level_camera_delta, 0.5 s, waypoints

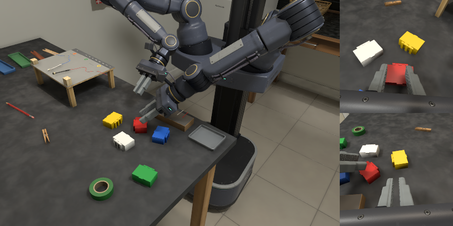R -104 525 842, -49 53 -69, -81 0 59, 10. L -75 543 714, -77 64 -5, -7 0 100, 33. Camera 603, 1 59 80, 100 -2 0

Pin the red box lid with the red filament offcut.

R699517495506496496499 L502497494500500505467
